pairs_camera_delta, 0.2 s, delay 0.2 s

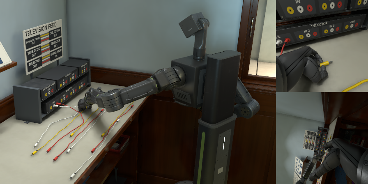R 270 26 2272, -63 -28 -72, -73 -9 68, 81, tips 13 -11 103, 18 89 104, 4 90 105, -10 90 102, -23 87 86. L -312 100 2215, 12 60 79, 96 13 -25, 1, tips 15 -28 90, 16 -47 91, 5 -36 56, -8 -34 51, -18 -33 46. Base. Camera 892, 3 -93 -36

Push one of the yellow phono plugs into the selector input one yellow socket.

R: position x=-1 y=+0 z=+0 rotation rx=+0.0 ry=+0.0 rz=+0.1 thumb thumb_x=+0 thumb_y=+0 thumb_z=+0 index index_x=+0 index_y=+0 index_z=+0 middle middle_x=-1 middle_y=+0 middle_z=+0 ring ring_x=+0 ring_y=+0 ring_z=+0 little little_x=+0 little_y=+1 little_z=+0 | L: position x=+0 y=-18 z=-8 rotation rx=-0.1 ry=-0.2 rz=-0.2 grip=-1 thumb thumb_x=+0 thumb_y=-3 thumb_z=-1 index index_x=+1 index_y=+3 index_z=-2 middle middle_x=+0 middle_y=-1 middle_z=-2 ring ring_x=-1 ring_y=-2 ring_z=-2 little little_x=+0 little_y=-1 little_z=-1 | base forward=+0 left=+0 turn_left=+0.0
